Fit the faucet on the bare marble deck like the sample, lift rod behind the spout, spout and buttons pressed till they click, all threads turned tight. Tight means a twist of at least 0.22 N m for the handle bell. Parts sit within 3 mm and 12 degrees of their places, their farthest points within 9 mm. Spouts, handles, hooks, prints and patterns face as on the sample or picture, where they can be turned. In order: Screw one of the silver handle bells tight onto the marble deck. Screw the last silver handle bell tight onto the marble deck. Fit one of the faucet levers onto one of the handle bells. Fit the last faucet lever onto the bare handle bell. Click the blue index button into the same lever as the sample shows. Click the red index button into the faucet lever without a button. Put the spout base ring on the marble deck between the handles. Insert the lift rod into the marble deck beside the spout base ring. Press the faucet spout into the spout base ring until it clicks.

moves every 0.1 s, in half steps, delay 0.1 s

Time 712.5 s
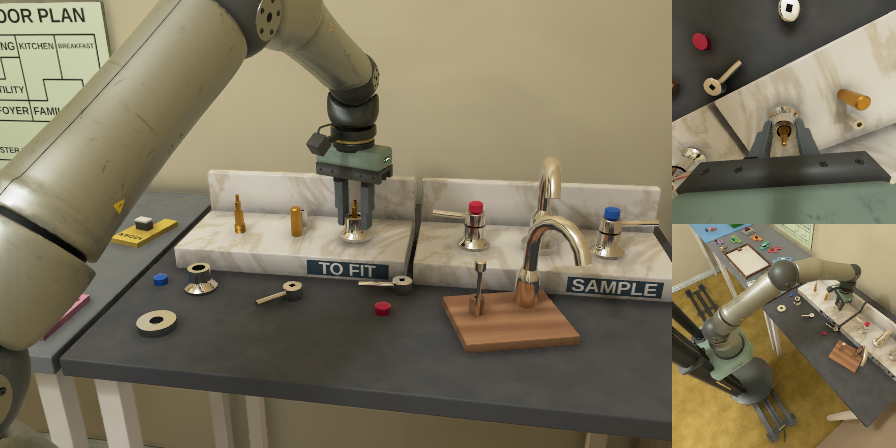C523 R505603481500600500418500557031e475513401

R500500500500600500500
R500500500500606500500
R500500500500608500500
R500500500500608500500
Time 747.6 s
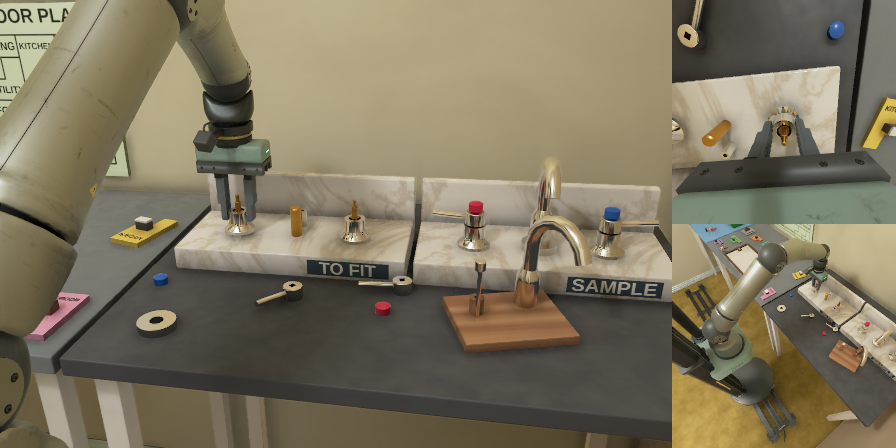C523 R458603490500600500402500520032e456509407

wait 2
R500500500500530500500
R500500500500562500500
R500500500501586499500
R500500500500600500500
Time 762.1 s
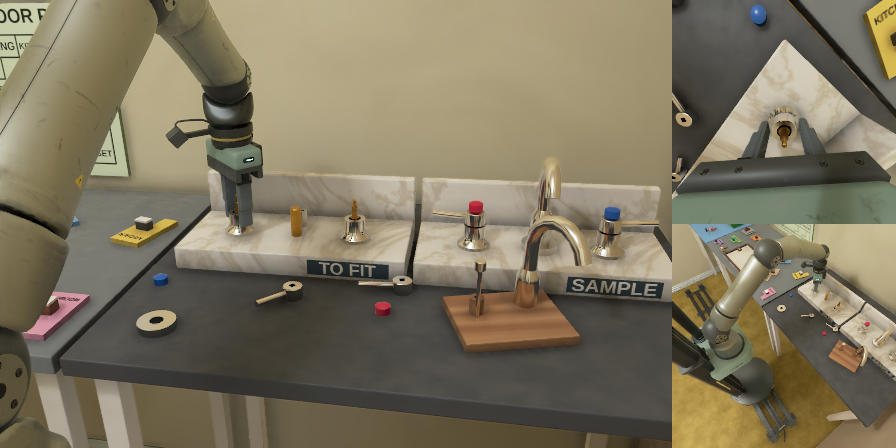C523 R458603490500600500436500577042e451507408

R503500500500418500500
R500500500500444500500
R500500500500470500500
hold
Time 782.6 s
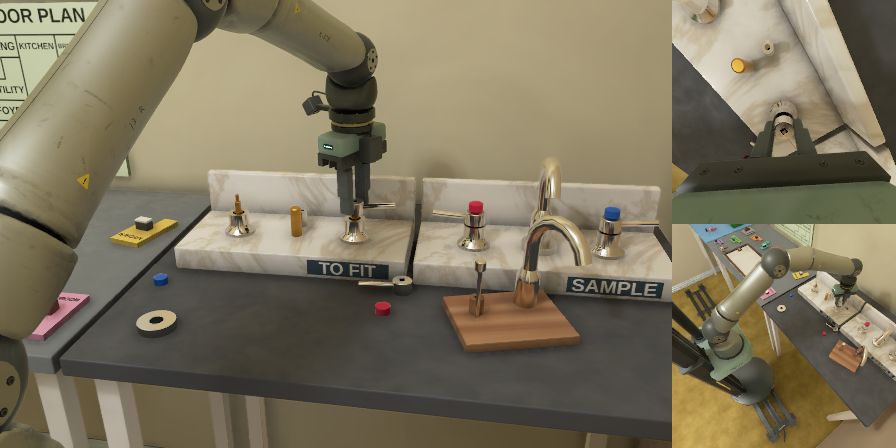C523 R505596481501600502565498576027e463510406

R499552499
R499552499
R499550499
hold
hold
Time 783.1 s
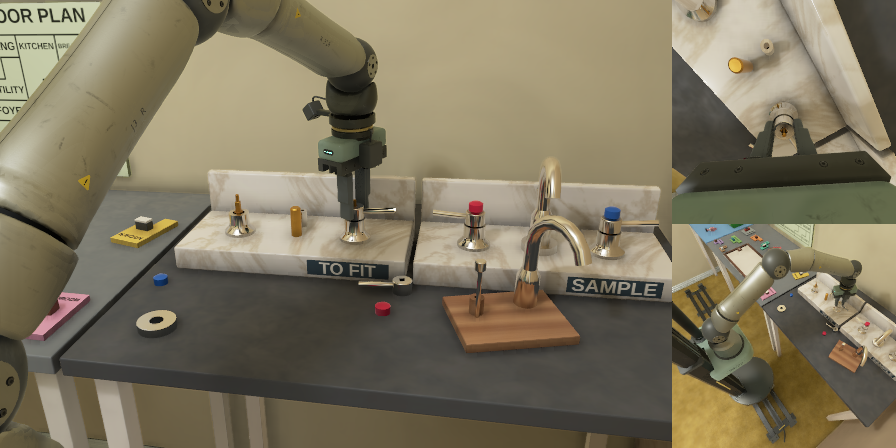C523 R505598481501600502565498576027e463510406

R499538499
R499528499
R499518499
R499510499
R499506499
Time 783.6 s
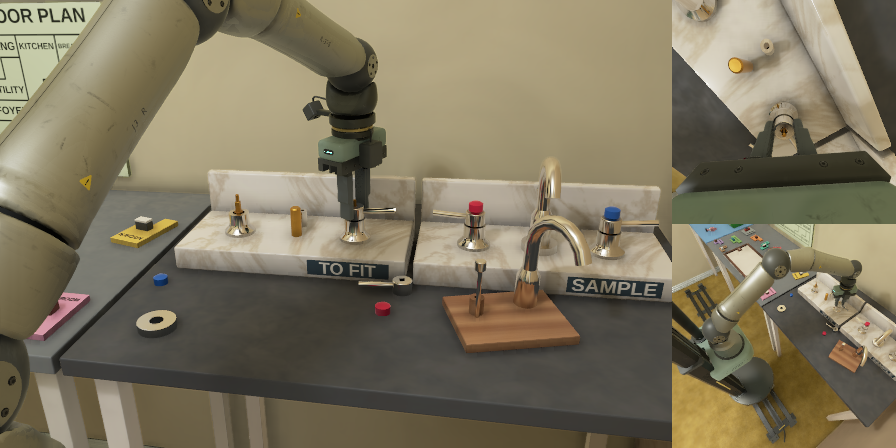C523 R505598481501600501565499576027e463510406

R499504499499500501514
R499502499
hold
hold
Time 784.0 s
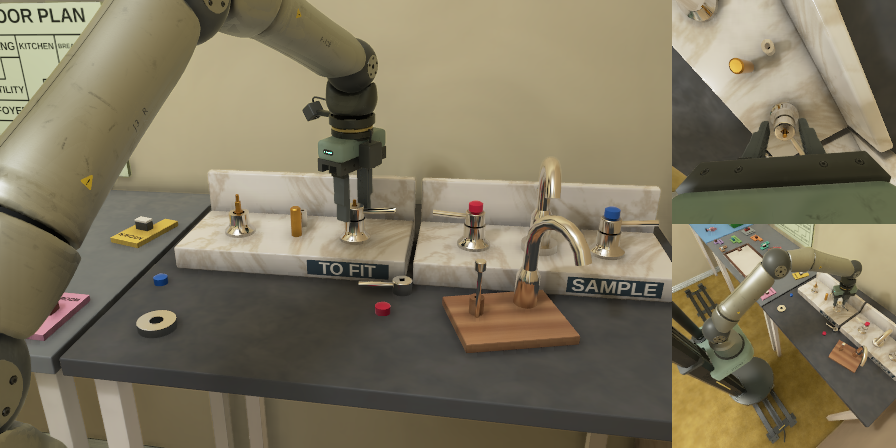C523 R505598481500600501565499576041e463510406

hold
hold
R500482500
R501462499499498501500
R505448489500488500500
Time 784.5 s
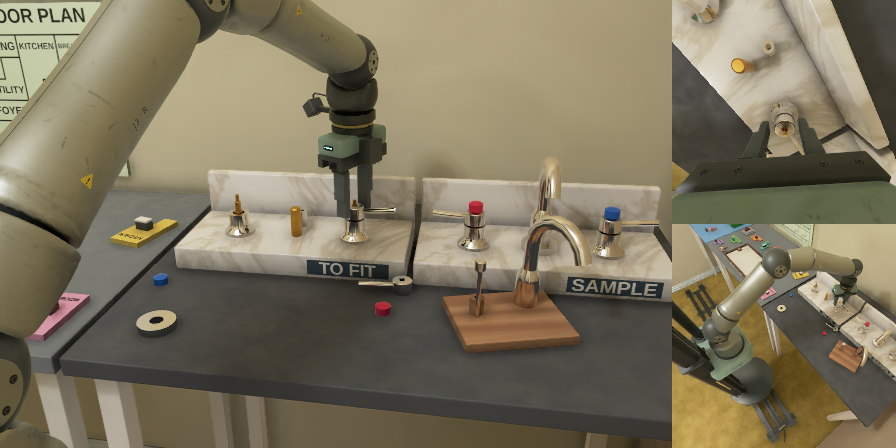C523 R505595481500600500564500576041e463510405

R511450474500476500475
R513474454500468500500
R518504443500464500500
R521524440500464500500
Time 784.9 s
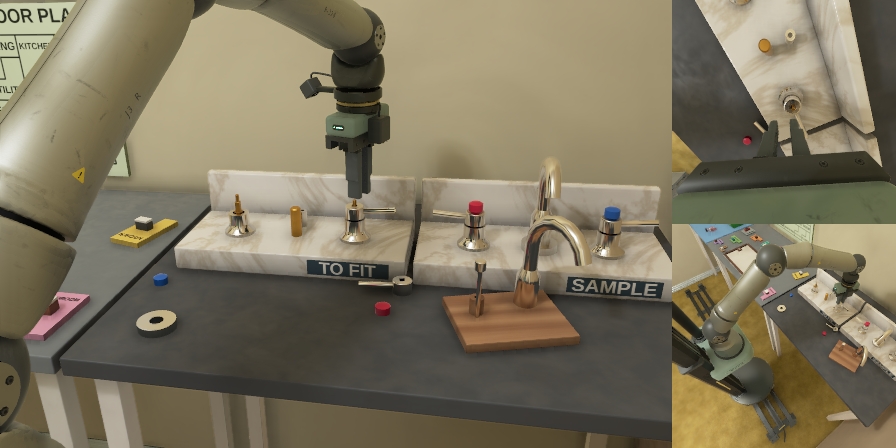C523 R507588475500600500552500586016e464504400

R520532441500464500500
R517538444499464501500
R517542447500464500500
R516550451500464500500
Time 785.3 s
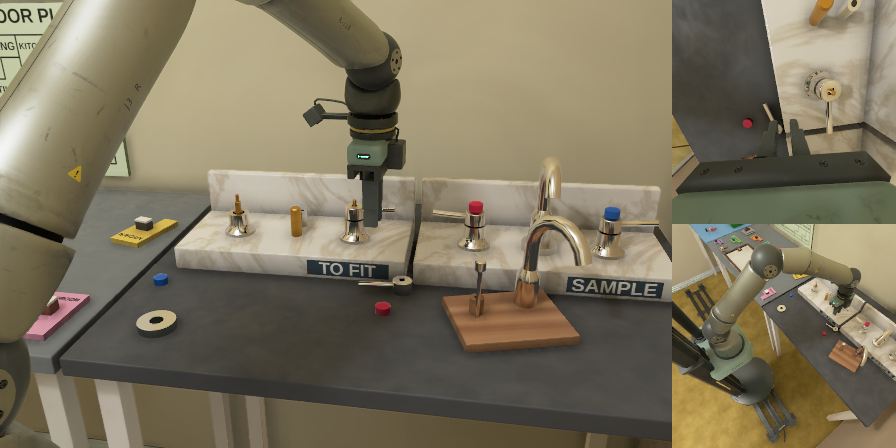C523 R512594462500600500526500597016e467499393

R512552459500466500500
R511548474499476499500
R505540489500486500500
R500524497
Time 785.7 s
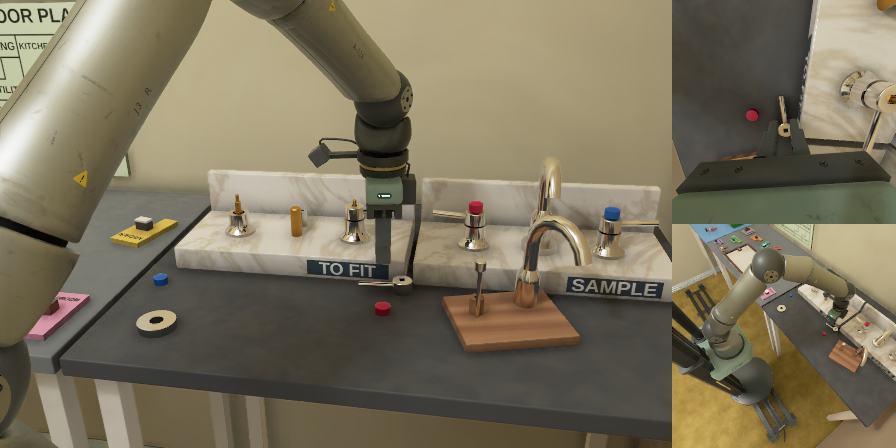C523 R515605454500600500503500600016e471499390

hold
hold
hold
R500512500e496504510
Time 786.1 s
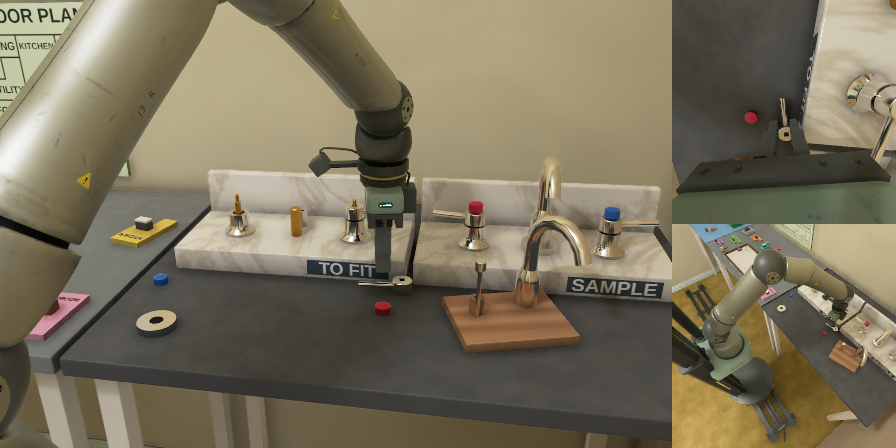C523 R515608453500600500500500600016e472500390

R500522500
R499530501
R500534500499500499500
R501530501
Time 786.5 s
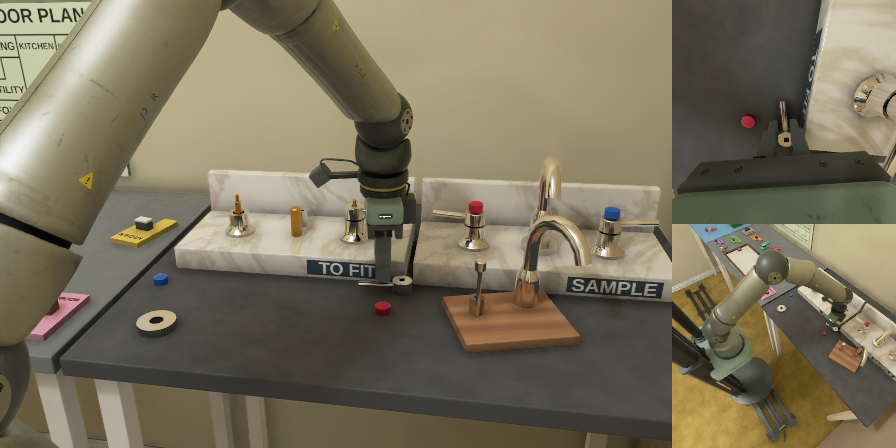C523 R515613453500600500500500600016e472501392

R500522500
R500512500
hold
hold
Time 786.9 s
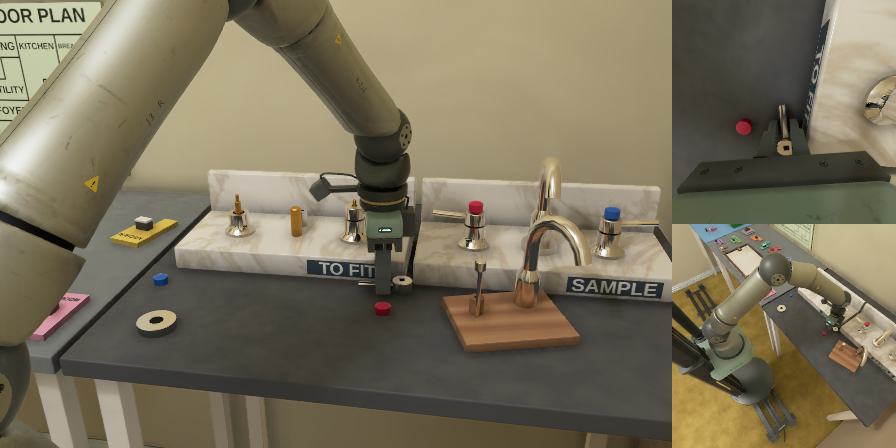C523 R515617454500600500500500600016e473504394

R500500500500500500484
hold
hold
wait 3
R490492496500502500500
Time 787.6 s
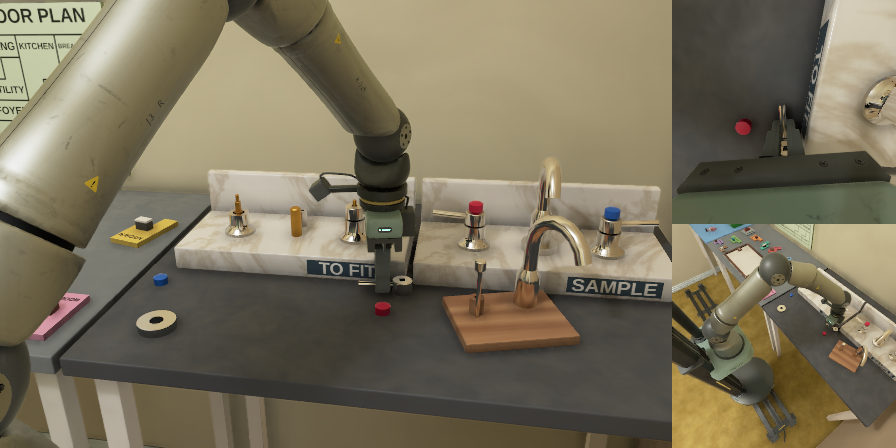C523 R515617454500600500500500600007e473504394

R476486494500504500500
R455488493500508500500
R439496494500510500500
R436498495500510500500
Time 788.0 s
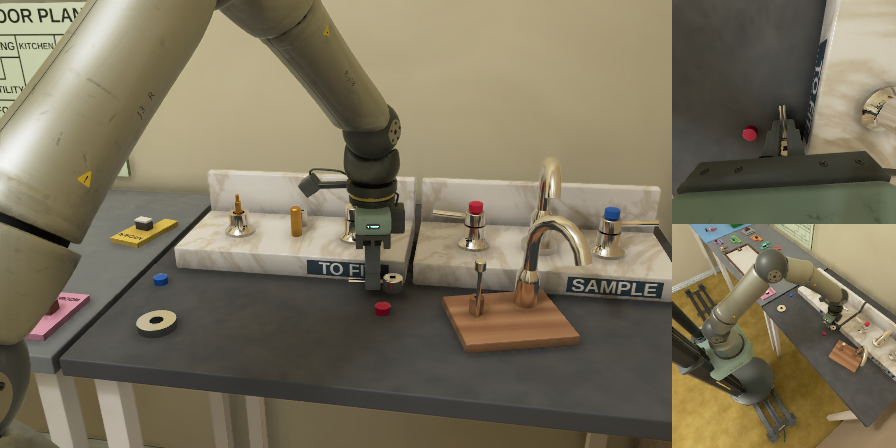C523 R511615453500600500502500600007e470501393

R442500494500508500500
R462508494499506501500
R480512498500502500536
R494510500
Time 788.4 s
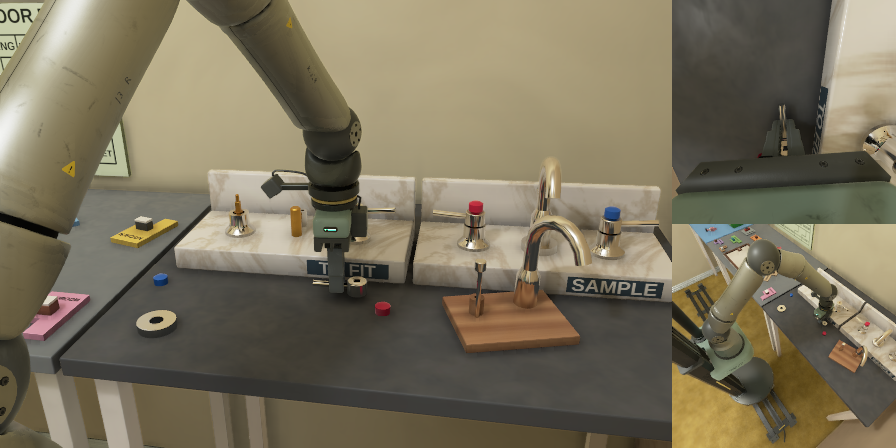C523 R497615451500600500510500600007e464497392

R499504501500500500500
hold
R500500500
hold
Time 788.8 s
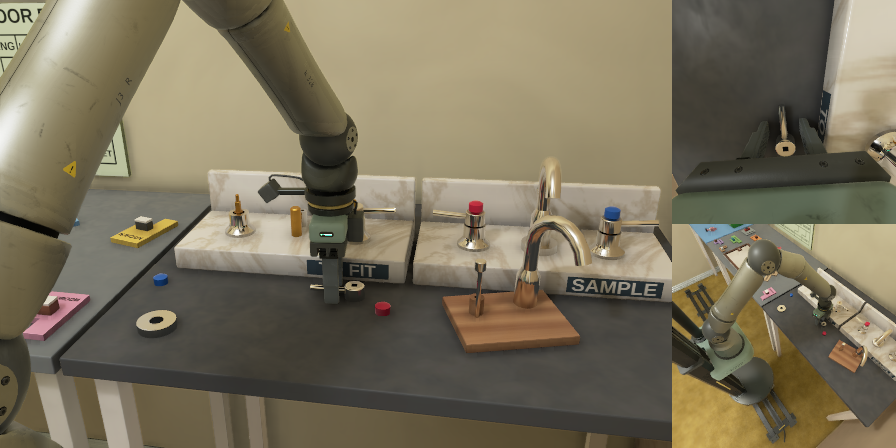C523 R497617451500600500510500599043e464497393

hold
R516502498
R531502496
R537504496
R531504496
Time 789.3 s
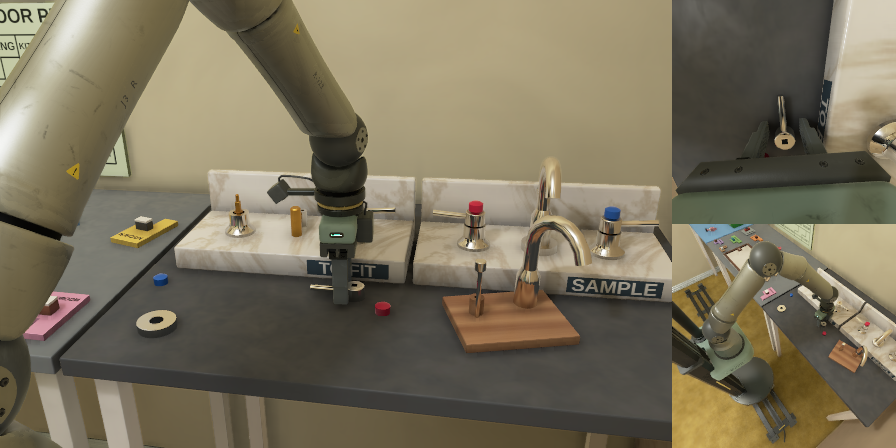C523 R501617451500600500510500599043e466498393

R517502497
R507500498
hold
R500500500500500500460
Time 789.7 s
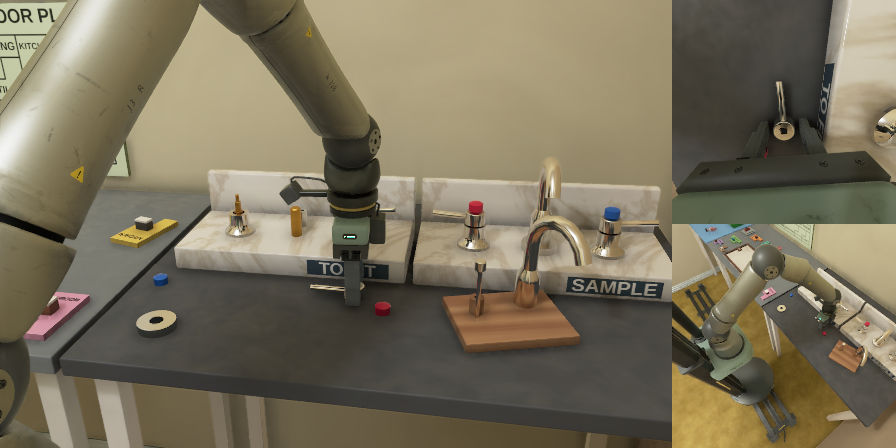C523 R504617450500600500510500600043e468499393

R499500499500500500460
R500500500500500500469
R500500500
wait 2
R499482501
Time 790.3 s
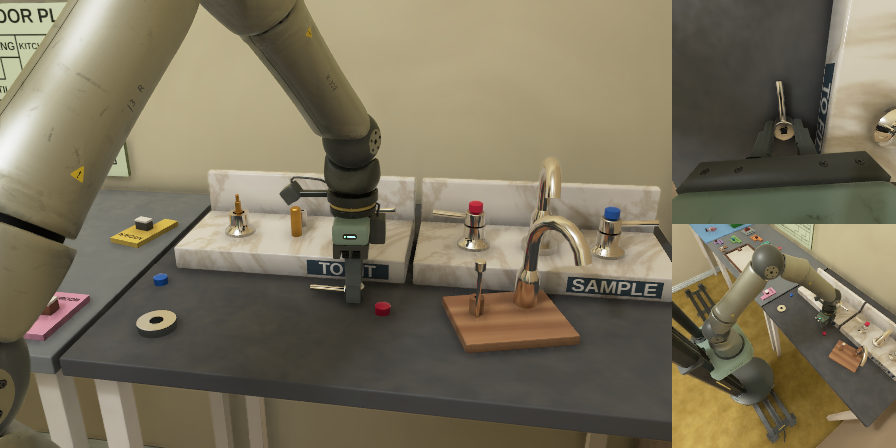C523 R504617450500600500510500600027e468499393

R494462506
R479442519500502500500
R463430533500504500500
R447430547
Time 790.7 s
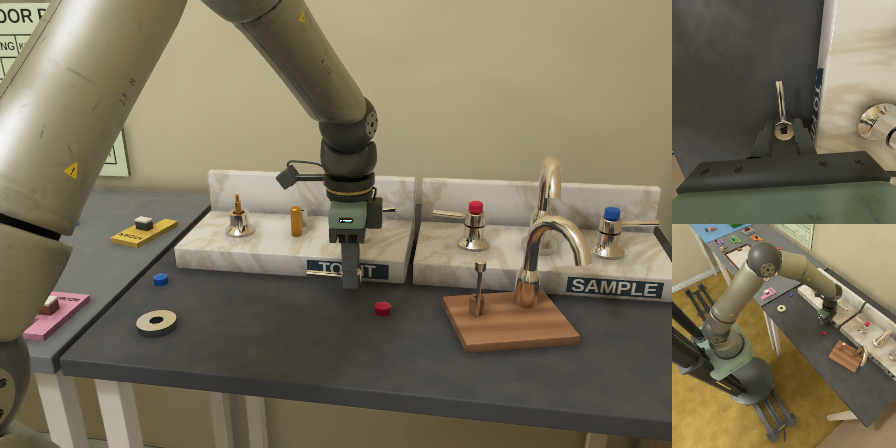C523 R503612451500600500510500599027e465496391

R438438554500502500500
R432446560499504501500
R431450561
R428458564501504501500
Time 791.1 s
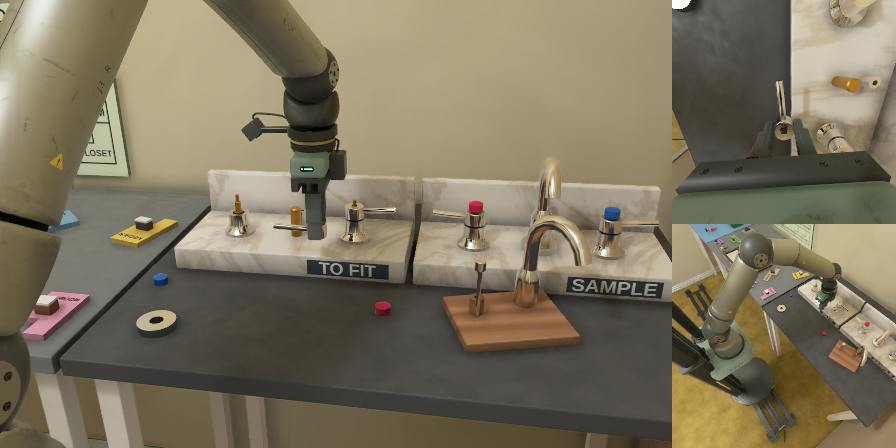C523 R489596463500600499513501599027e457493391

R424464566
R424468566500504500500e461516532
R424476568
R425486567500502500500
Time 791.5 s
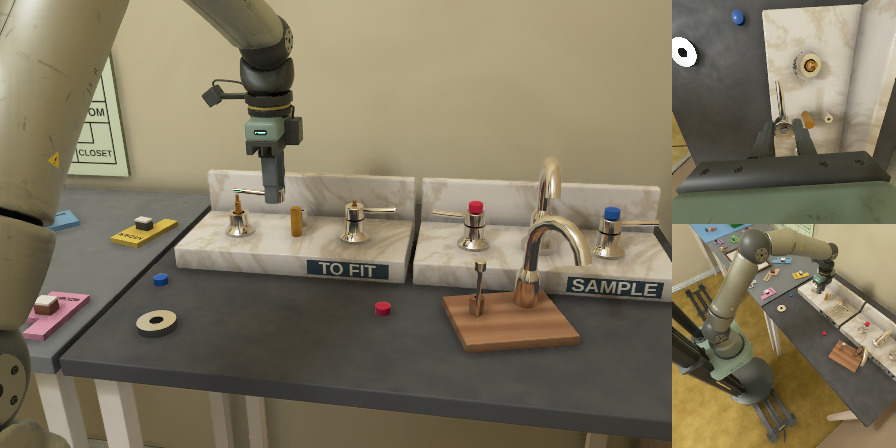C523 R473588477500600500516500599027e450495397

R432498560500502500500
R454514539
R476524519501502501500
R493518507
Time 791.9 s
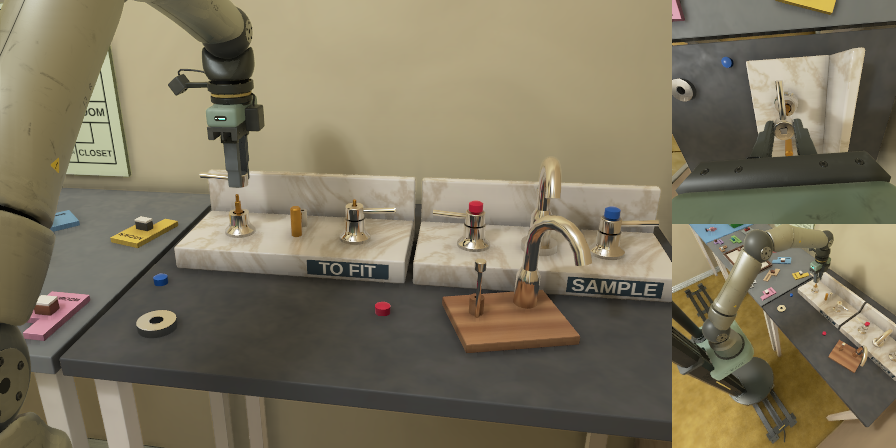C523 R458587489500600499517501599027e444502405

hold
hold
hold
R501500499
R501504499501502499500
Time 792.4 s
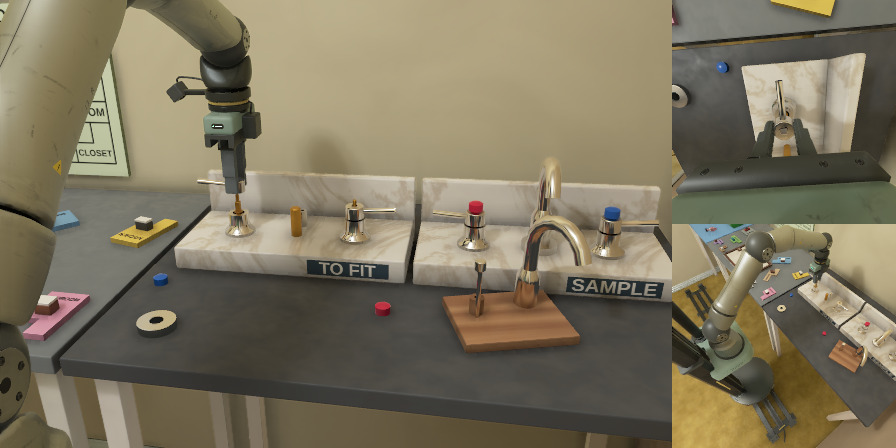C523 R458589490499600500518500598027e444503406

R500508500
R500510500499502499500
R500510500
R500510500
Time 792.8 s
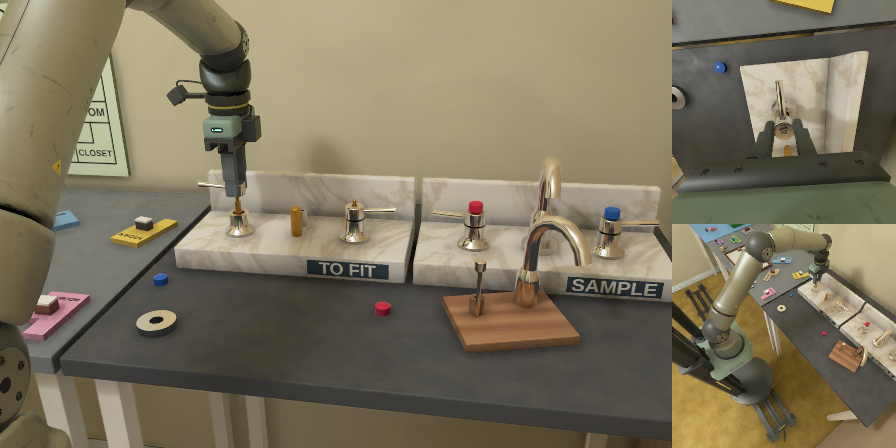C523 R458591490500600500519500598027e444503406

R500512500
hold
R500512500
hold
R500500500
hold
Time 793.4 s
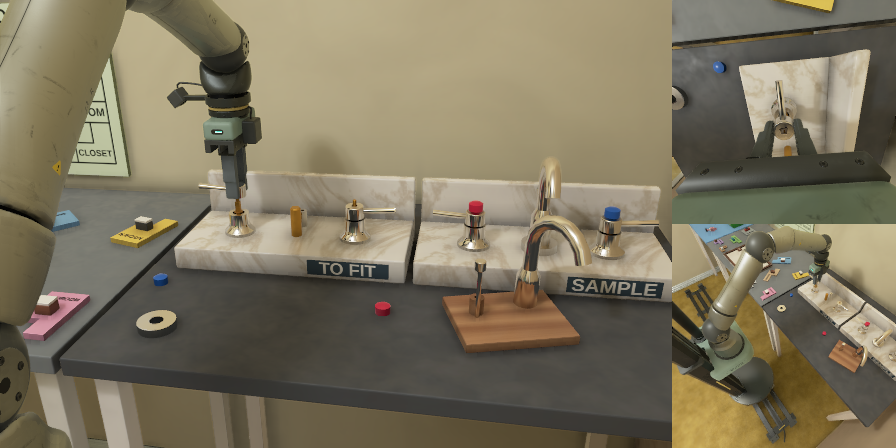C523 R458592490500600500520500598027e444503406

hold
hold
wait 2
R500508500
R500516500
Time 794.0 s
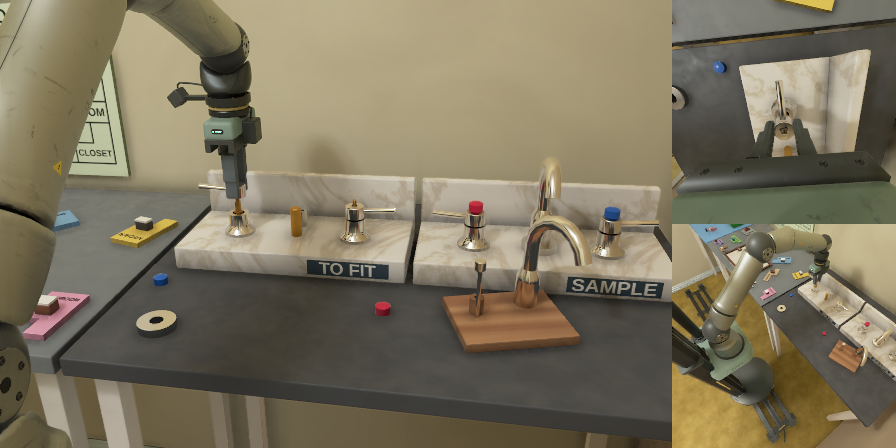C523 R458592490500600500519500598027e444503406

R500524500
R500530500
R500536500
R500542500
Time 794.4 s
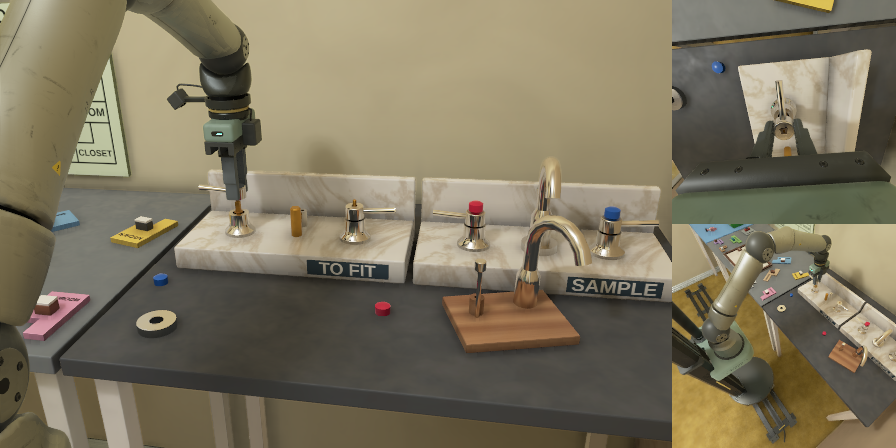C523 R458592490500600501519499598027e444503406

R500546500
R500552500
R500556500
R501556499
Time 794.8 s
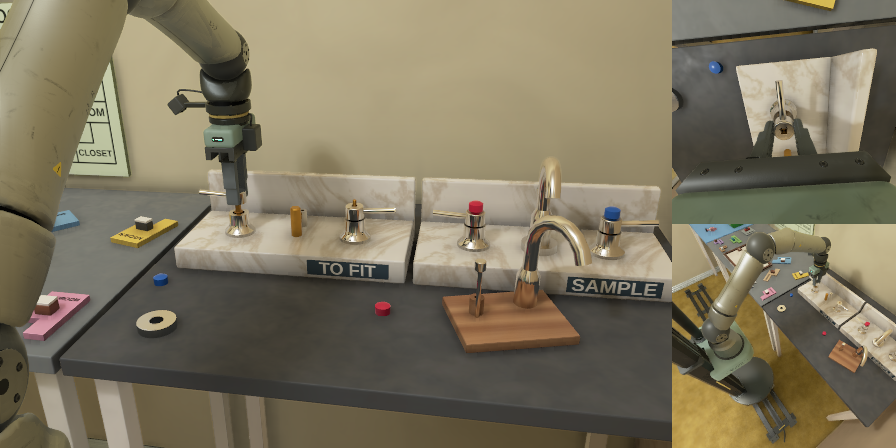C523 R458595490500600501519499598027e444504407

R500560500
R500562500
R500552500
R500550500
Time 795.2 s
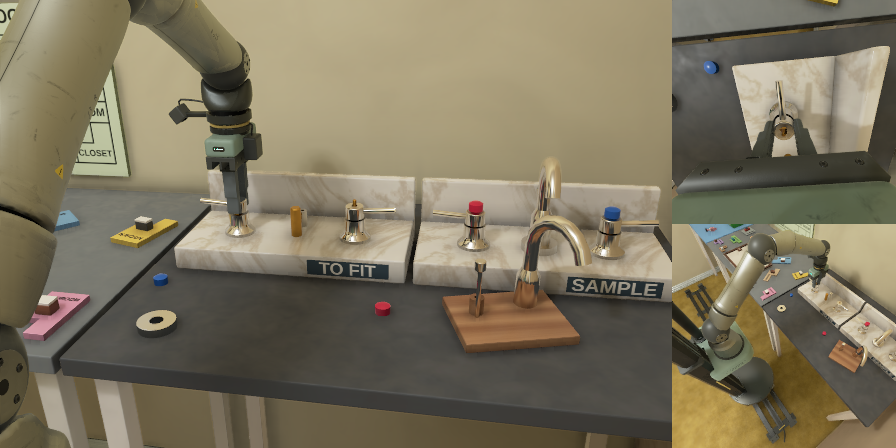C523 R458598490500600501519499598027e444505408

hold
hold
R501538499
R501528499
R500518500
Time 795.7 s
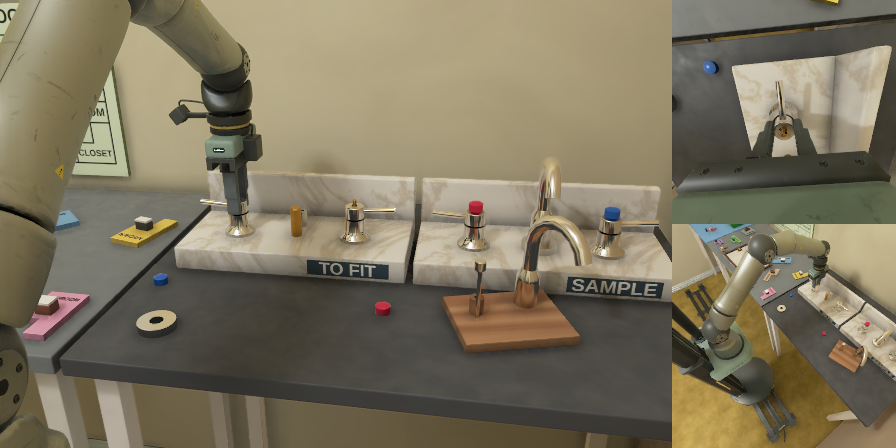C523 R458598490500600501519499598027e444506408

R500508500
R500504500
R500502500500500500514
hold
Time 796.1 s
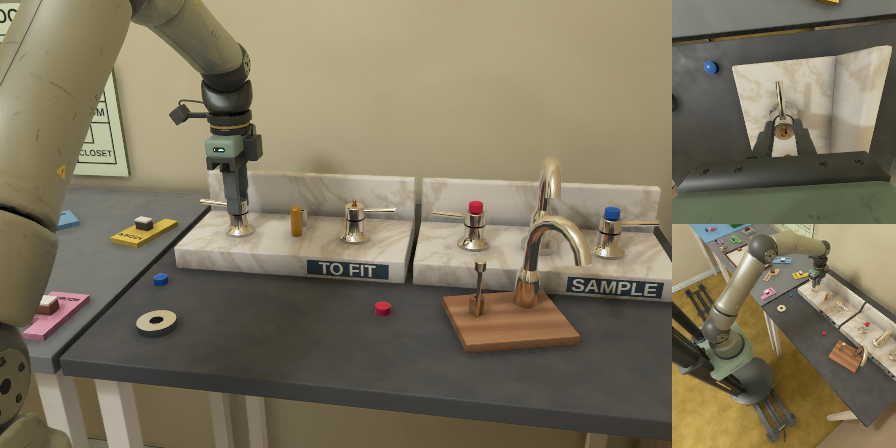C523 R458598490500600500519500598027e444505408

hold
hold
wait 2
R500482500
R499462499499502501500
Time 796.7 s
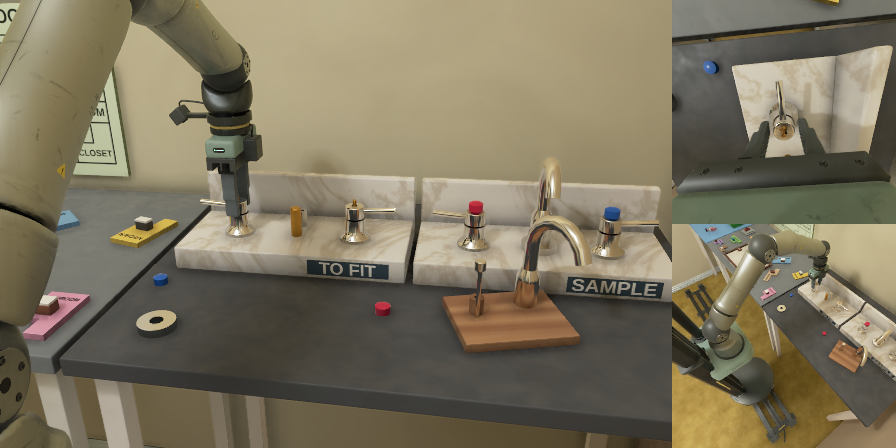C523 R458599490500600500519500598041e444505408

R490446490499510501500
R478446479500518500494
R455470460500526500500
R441504446500532500500
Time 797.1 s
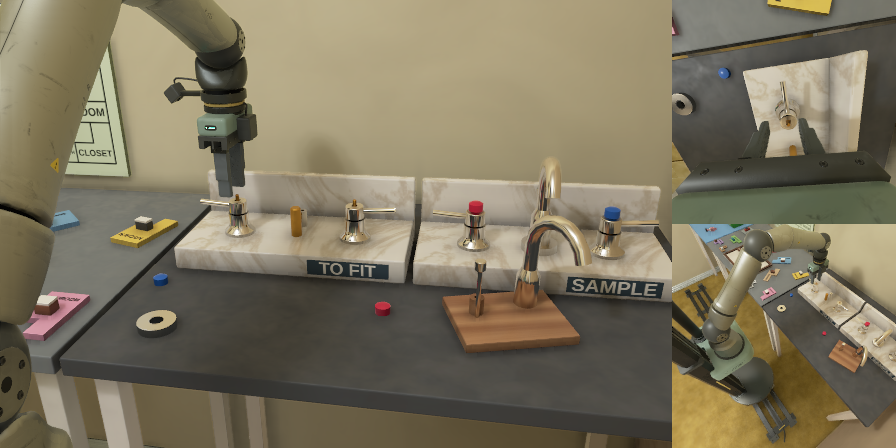C523 R455588488500600500526500596035e443500403

R435530441500534500500
R438542444500534500500
R441550446500532500500
R444554449500532500500
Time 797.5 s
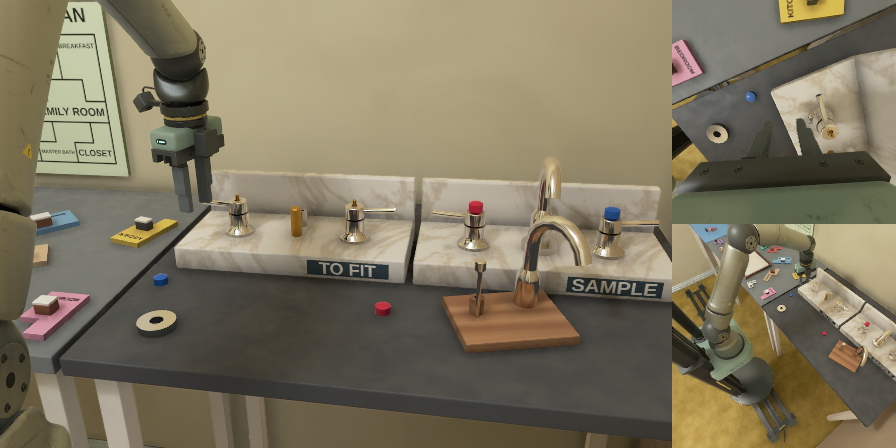C523 R444592477500600500547500588035e435493396

R451558456499532501500
R459562464499530501500
R474554478500520500500
R487538488500512500500
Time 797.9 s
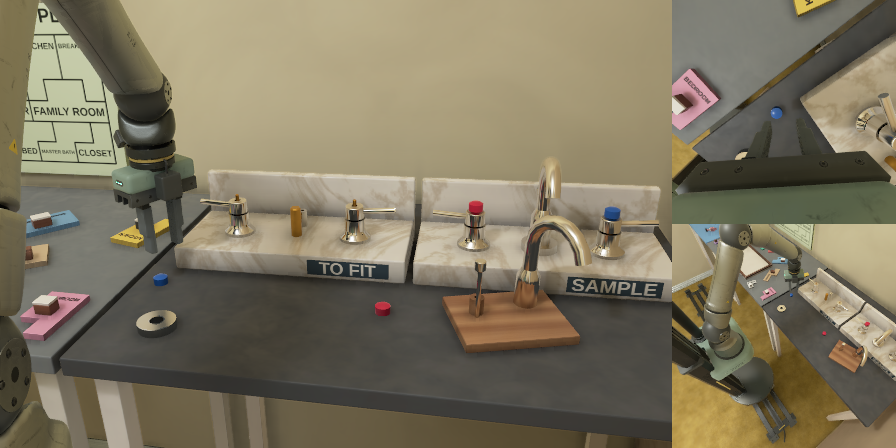C523 R432604467499600500567500574035e429491394

R496520496
R500506500
hold
hold
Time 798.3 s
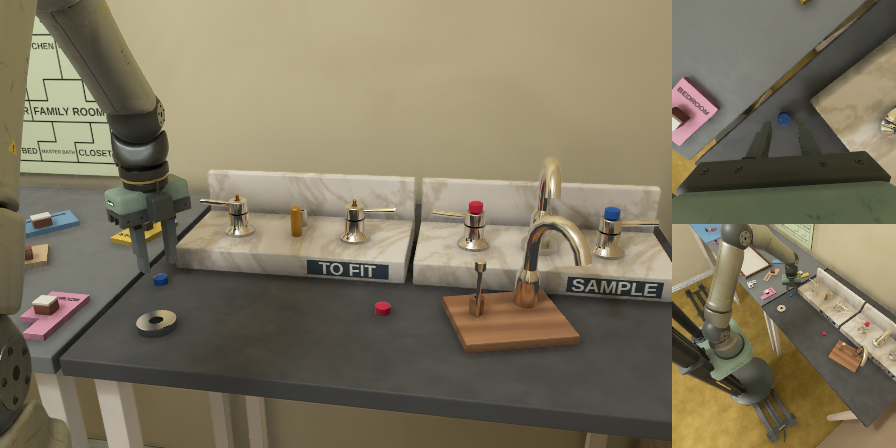C523 R430611465500600500573500569035e428493396

R500514500
R500528500
R500532500499500499500
R500528500
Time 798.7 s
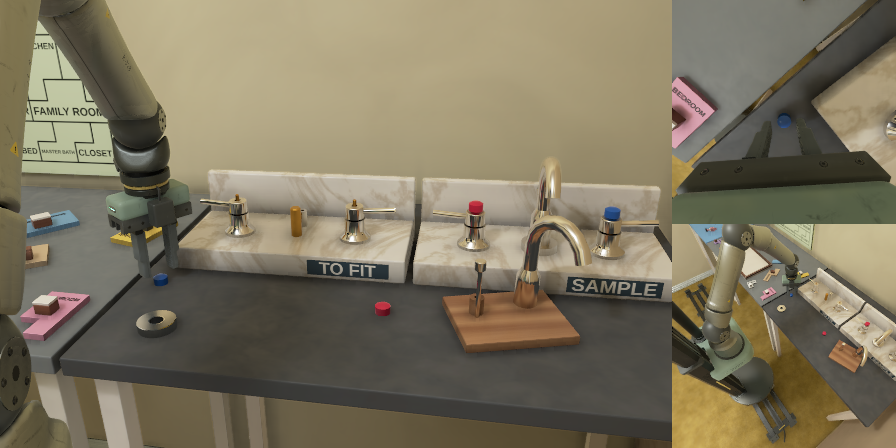C523 R430614464499600500573500569035e428494398

R500518500
hold
hold
R500500500500500500465
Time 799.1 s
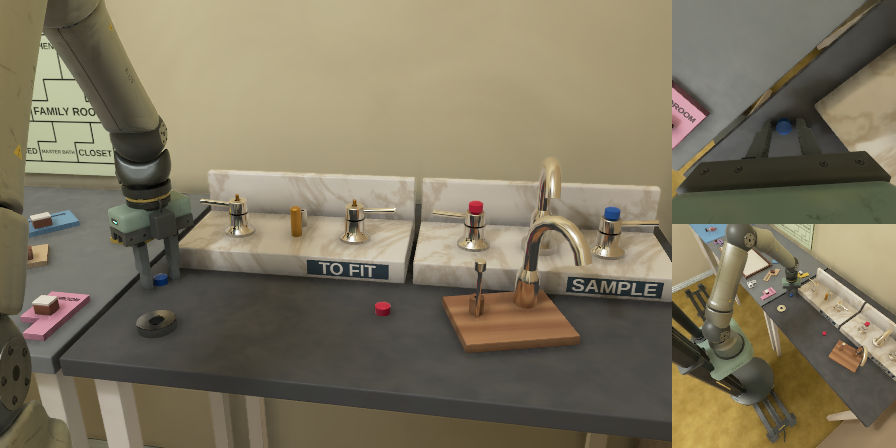C523 R430618464500600500573500569035e428496400

hold
hold
hold
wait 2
R504480501500504500500
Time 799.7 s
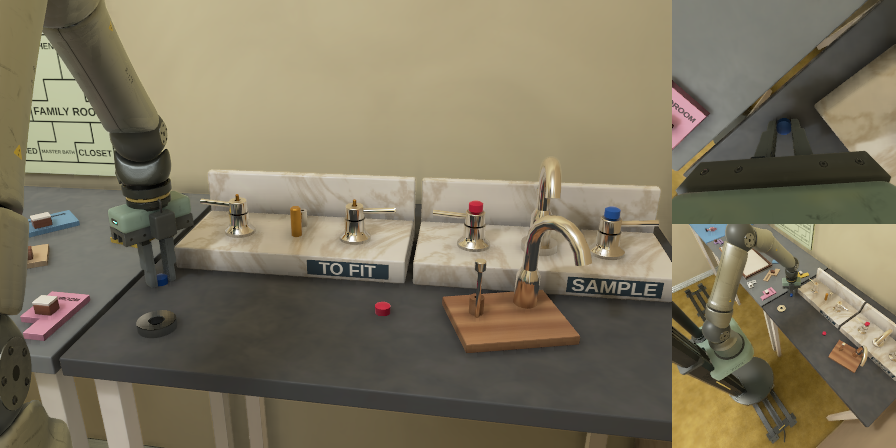C523 R430618464500600500573500569020e428496400

R509460503500508500500e495482482
R531442508500516500500e502480477
R555436511500524500500
R578438514500530500500
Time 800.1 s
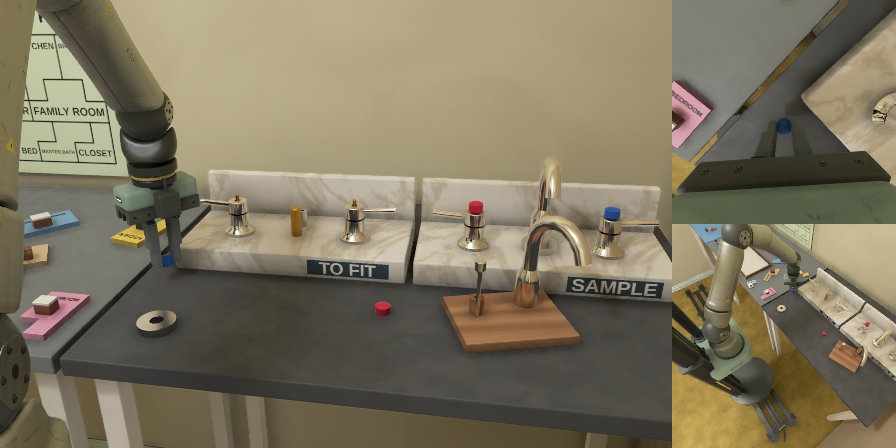C523 R433610465500600500577500564020e428493397

R588444518500530500500
R594452520500530500500
R600458520500532500500
R600464520500532500500
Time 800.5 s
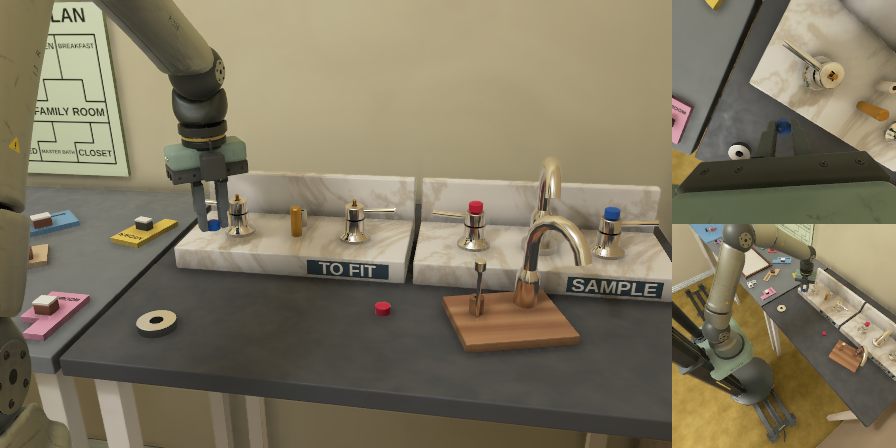C523 R454596470500600500591500542020e434491394

R600466520500530500500
R602470520500530500500
R604474521500530500500
R604478521500532500500
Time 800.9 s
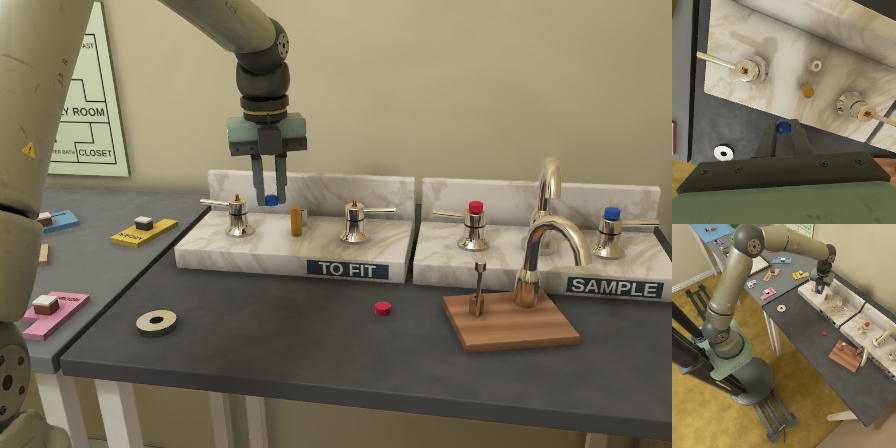C523 R473590474500600500597501522020e442495397

R604482521501530499500
R602492520501530499500
R592504519500528500500
R564518514500520500500
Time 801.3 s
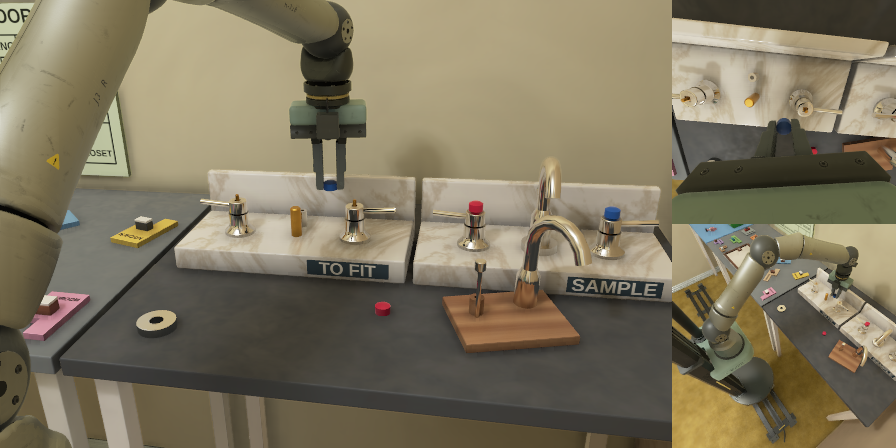C523 R496586479500600500600500499020e452503404

R533526506501512499500
R511516503
hold
R500500500
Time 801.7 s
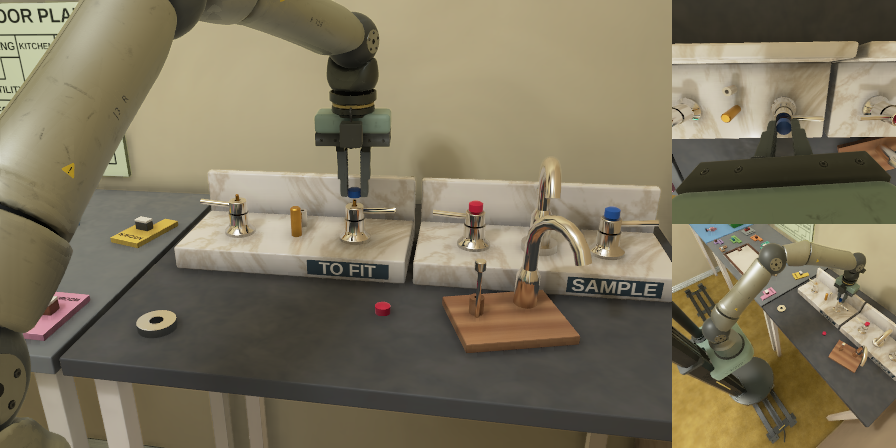C523 R505590481500600500599500488020e457509407

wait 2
R499504499
R499510499
R500512500
R500510500
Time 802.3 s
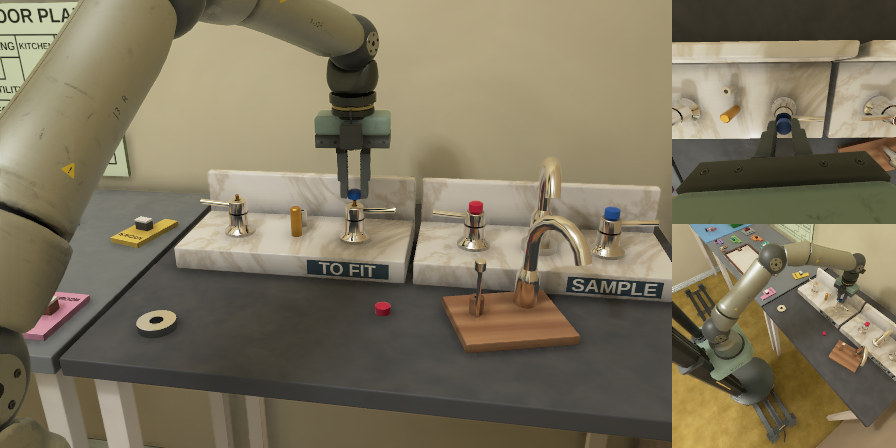C523 R505591481500600500599500488020e457509407

R500510500
R500510500
hold
R500502500
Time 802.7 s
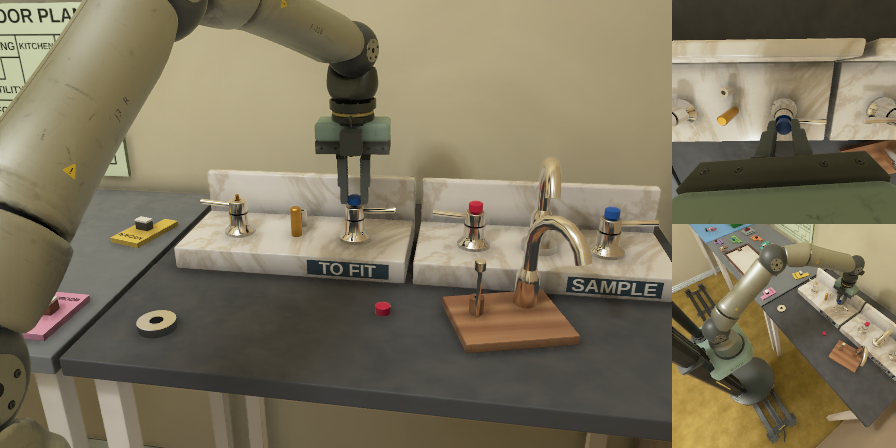C523 R505593481500600500599500488020e458509408

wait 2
R500510500
R500518500
R500526500
R500532500e497514511
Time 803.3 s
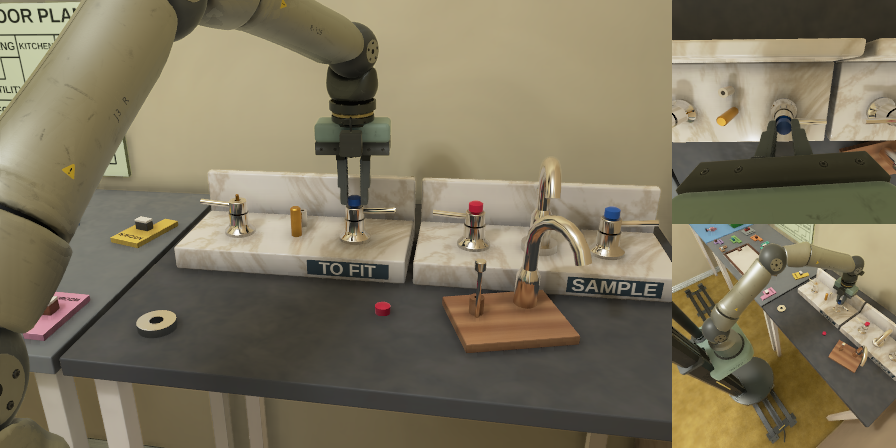C523 R505593481500600501599500488020e458509408

R500538500
R500546500
hold
hold
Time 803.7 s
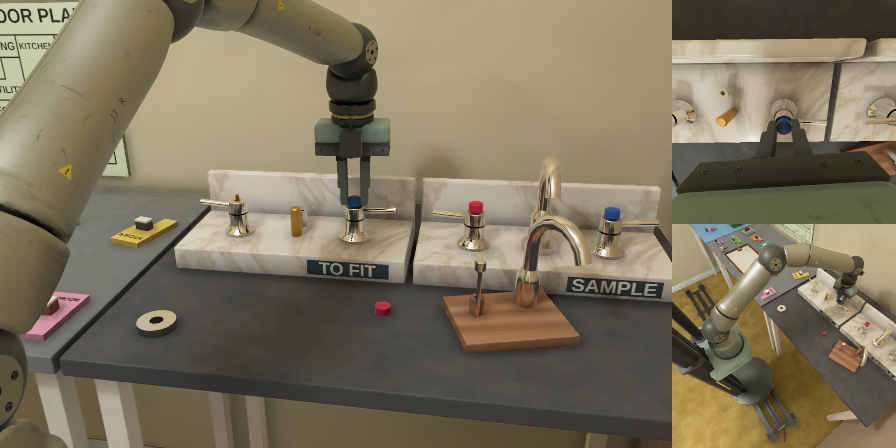C523 R505593481501600501599500489020e457510408

R500534500
R500522500
R500510500
R500500500
R500496500
